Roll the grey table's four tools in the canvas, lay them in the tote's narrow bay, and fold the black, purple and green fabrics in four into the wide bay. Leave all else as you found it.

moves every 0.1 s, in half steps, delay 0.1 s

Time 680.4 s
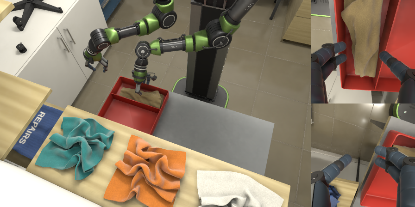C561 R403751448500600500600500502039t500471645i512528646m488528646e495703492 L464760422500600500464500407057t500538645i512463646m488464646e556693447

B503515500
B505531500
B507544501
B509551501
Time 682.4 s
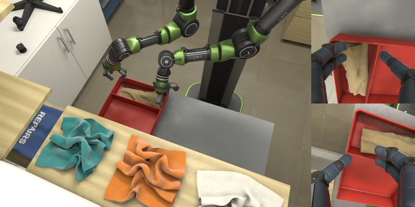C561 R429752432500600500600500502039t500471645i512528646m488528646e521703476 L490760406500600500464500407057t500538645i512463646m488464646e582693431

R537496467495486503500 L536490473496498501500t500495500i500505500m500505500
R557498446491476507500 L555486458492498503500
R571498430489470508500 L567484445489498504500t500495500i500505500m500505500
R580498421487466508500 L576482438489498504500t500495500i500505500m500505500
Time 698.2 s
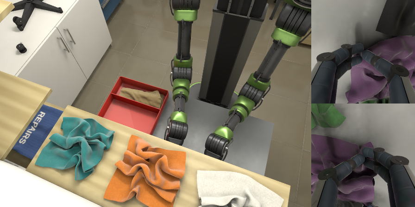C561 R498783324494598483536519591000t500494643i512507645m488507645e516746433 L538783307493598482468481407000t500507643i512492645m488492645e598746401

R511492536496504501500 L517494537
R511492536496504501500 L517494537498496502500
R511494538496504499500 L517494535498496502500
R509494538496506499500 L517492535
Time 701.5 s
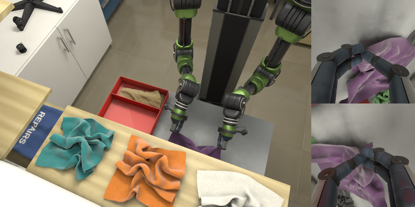C561 R506771366488595470551532580000t500494643i512507645m488507645e520756476 L561771345488595470484469406000t500507643i512492645m488492645e624756436

R504478531 L517480525
R503484523498502500500 L512484518498498502500
L506490511
L503496505
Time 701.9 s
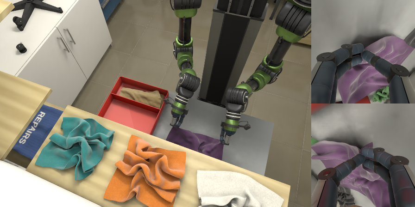C561 R507768371488594468553533578000t500494643i512507645m488507645e520756481 L563768349488594468486467407000t500507643i512492645m488492645e627756439

R500498502
hold
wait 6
L502498502
R502494502 L502494502
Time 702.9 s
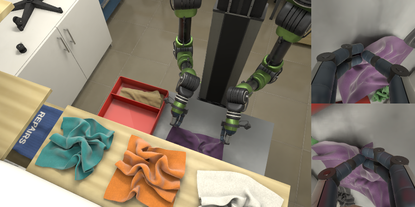C561 R507767371488594468553533578000t500494643i512507645m488507645e520756481 L564767349488594468486467407000t500507643i512492645m488492645e628756440

R502486502e500488500 L502486502e498488500
R502474502e500476500 L500474502e498476500
R500462502e500462502 L500462502e500462500
R500454502e500454500 L500454502e498454500
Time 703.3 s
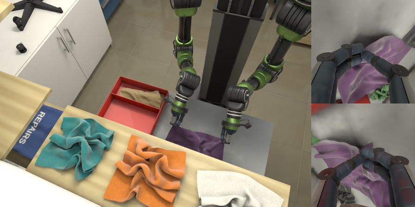C561 R507764371488594468553533578000t500494643i512507645m488507645e520754481 L564764349488594468486467407000t500507643i512492645m488492645e628754440

R500442502e500450498 L502444502e496450497
R502436500e501450494 L502436502e495450495
R502440500e501450496 L502440502e497450495
R502446502e500450498 L500446502e498450498
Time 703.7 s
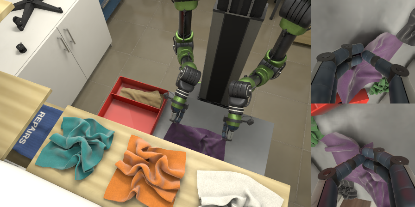C561 R507754371488594468553533578000t500494643i512507645m488507645e520746481 L564754349488594468486466407000t500507643i512492645m488492645e627746439

R500450502e500450502 L500450502e498450500
R500448502e500450500 L500448502e498450500
R500450502e500450502 L502450502e500450500
R502450502e500450500 L502450502e500450500
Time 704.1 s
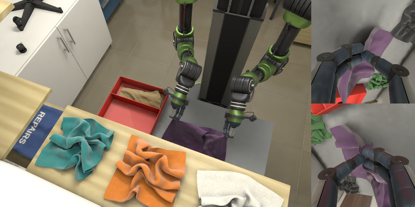C561 R507745371488594468553533578000t500494643i512507645m488507645e520737480 L563745349488594468486467407000t500507643i512492645m488492645e627737439

R502452502e500450502 L502452502e500450500
R502448502e500450500 L502448502e498450500
R500450502e500450502 L502450502e500450500
R500448502e500450500 L500448502e498450498
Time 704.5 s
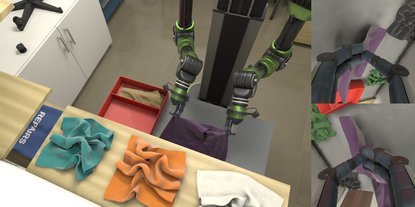C561 R507736371488594468553533578000t500494643i512507645m488507645e520728480 L564736349488594468486467407000t500507643i512492645m488492645e627728439

R500450502e500450502 L500450502e500450500
R502448502e500450500 L500450502e498450500
R502448502e500450500 L502450502e500450500
R502448502e500450500 L502450502e498450500
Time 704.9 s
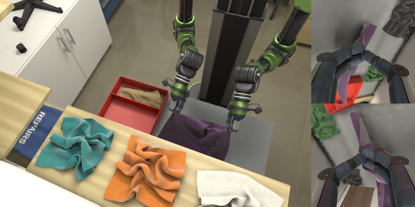C561 R507728371488594468553533578000t500494643i512507645m488507645e520719480 L563728349488594468486467407000t500507643i512492645m488492645e627719439

R500450502e500450500 L502450502e500450500
R500450502e500450500 L502450502e498450500
R500452502e500450502 L500450502e498450500
R502448502e500450500 L500448502e498450498
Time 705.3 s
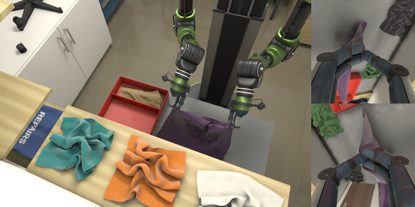C561 R507719371488594468553533578000t500494643i512507645m488507645e520710480 L564719349488594468486467407000t500507643i512492645m488492645e627710439

R502450502e500450500 L500448502e498450498
R502452502e500450502 L502452502e500450500
R502460502e499450506 L502460502e504450503
R502470502e499458506 L502470502e503458505
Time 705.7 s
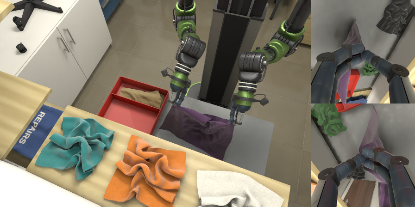C561 R507710371488594468553533578000t500494643i512507645m488507645e520701481 L564710349488594468486467407000t500507643i512492645m488492645e627701439

R500482502
hold
hold
hold
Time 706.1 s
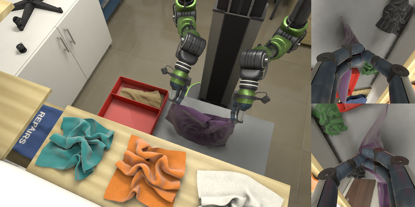C561 R507708371488594468553533578000t500494643i512507645m488507645e520696481 L564708349488594468486467407000t500507643i512492645m488492645e628696440

hold
hold
hold
R502498502
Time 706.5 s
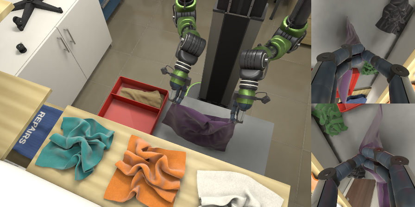C561 R507707371488594468553533578000t500494643i512507645m488507645e520696481 L564708349488594468486467407000t500507643i512492645m488492645e628696440

hold
hold
hold
hold
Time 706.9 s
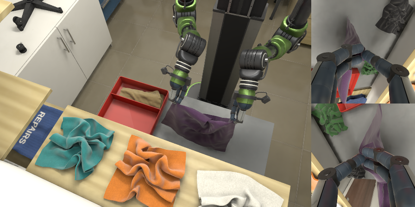C561 R507707371488594468553533578000t500494643i512507645m488507645e520696481 L564708349488594468486467407000t500507643i512492645m488492645e628696440

hold
hold
hold
hold
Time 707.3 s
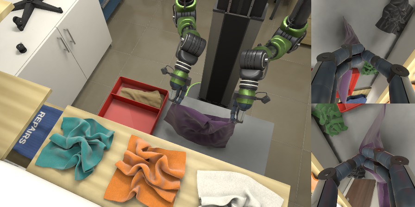C561 R507707371488594468553533578000t500494643i512507645m488507645e520696481 L564708349488594468486467407000t500507643i512492645m488492645e628696440

hold
hold
hold
hold
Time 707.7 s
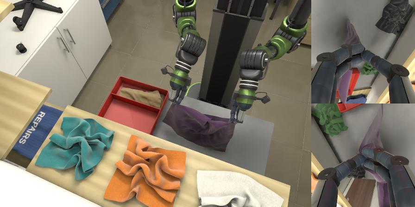C561 R507707371488594468553533578000t500494643i512507645m488507645e520696481 L564708349488594468486467407000t500507643i512492645m488492645e628696440

hold
hold
hold
hold
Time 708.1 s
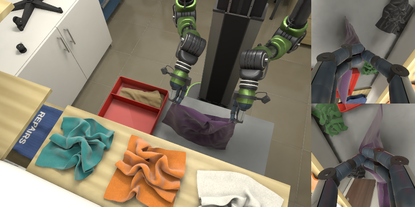C561 R507707371488594468553533578000t500494643i512507645m488507645e520696481 L564708349488594468486467407000t500507643i512492645m488492645e628696440

hold
hold
hold
hold
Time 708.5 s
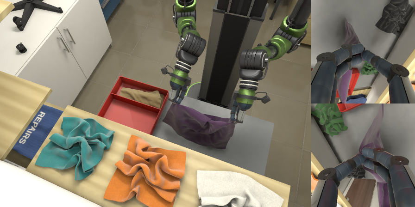C561 R507707371488594468553533578000t500494643i512507645m488507645e520696481 L564708349488594468486467407000t500507643i512492645m488492645e628696440

hold
hold
hold
hold
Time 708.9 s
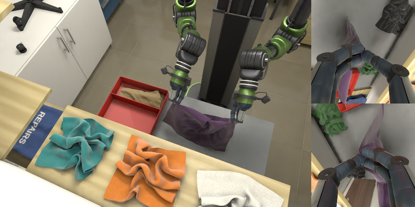C561 R507707371488594468553533578000t500494643i512507645m488507645e520696481 L564708349488594468486467407000t500507643i512492645m488492645e628696440

hold
R501498504 L504498503
R501498508 L507498505
R498498512 L513498506
R498498516 L517498509
R498498516 L519498509
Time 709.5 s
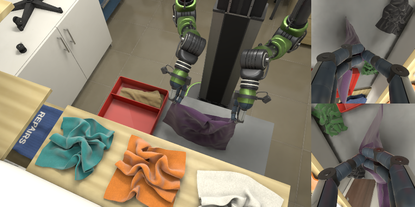C561 R507707372488594468553533578000t500494643i512507645m488507645e520696482 L565707349488594468486467407000t500507643i512492645m488492645e628696441

R497498518 L519498509
R498500516 L519498509
R498500516 L517498509
R498498516500500502500 L517500509
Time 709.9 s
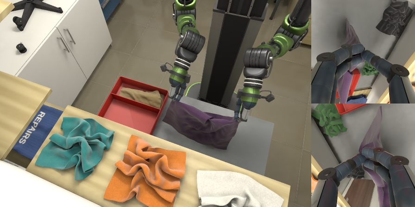C561 R506707374488594468553533578000t500494643i512507645m488507645e520696485 L568707351488594468486466407000t500507643i512492645m488492645e630696443

R497498518 L519500509
R497498518 L519498509
R497498518 L519496509
R498498516 L519498509
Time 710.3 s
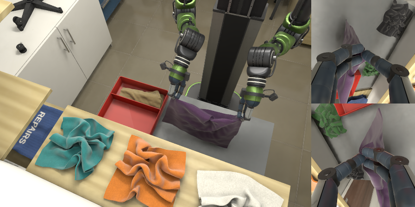C561 R505707377487594468552533578000t500494643i512507645m488507645e520696488 L571707352488594468486467407000t500507643i512492645m488492645e632695445

R498498516 L519500509
R497500518 L519500509
R497500518 L517498509
R498498514 L515498508
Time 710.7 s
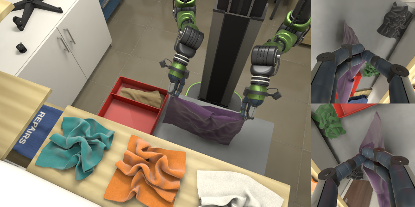C561 R505707380487594468552534578000t500494643i512507645m488507645e520695490 L574707353488594468486467407000t500507643i512492645m488492645e634695448

R499498510 L511498506
hold
hold
hold
